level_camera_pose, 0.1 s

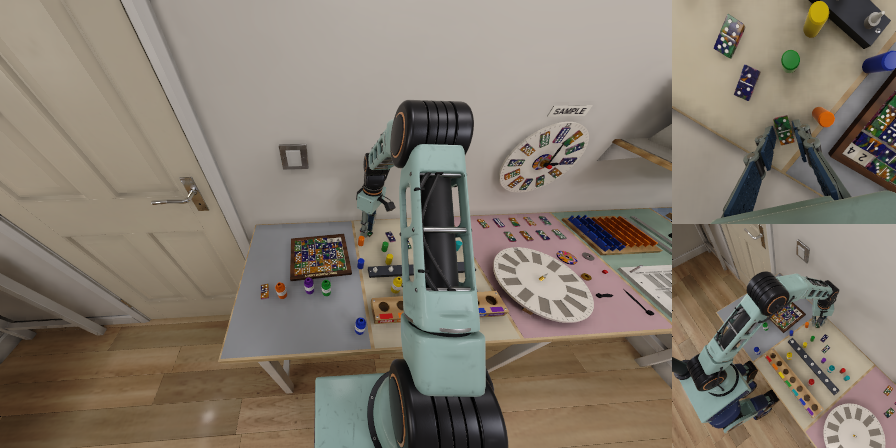R 121 627 601, 0 100 -1, -59 0 -81, 32. Base. Head -3 45. Camera 1500, 0 71 71, 100 0 0
R530657400500600499441500419032 B500500500 E500500

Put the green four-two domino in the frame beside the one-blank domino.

R530657400500600499441500419022
